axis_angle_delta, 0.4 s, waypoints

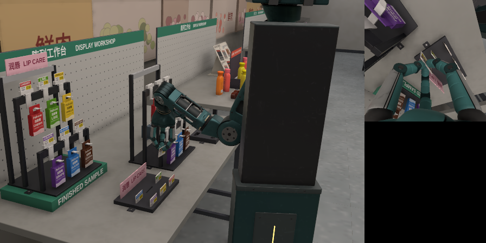R 252 357 135, 1 5 -100, -100 -7 -1, 1, tips 0 -7 152, 10 6 152, -6 4 152. Base. Camera -1119 249 700, 95 2 -32, 3 -100 3

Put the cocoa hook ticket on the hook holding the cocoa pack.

position: 12.8 -5.4 5.0; rotation: 0.92 -0.38 -0.02 2.5; gripper: 0.0; thumb: 0.0 0.9 -0.5; index: -1.4 -0.8 -0.8; middle: 1.2 -0.8 -0.8
base: 0.0 0.0 0.0
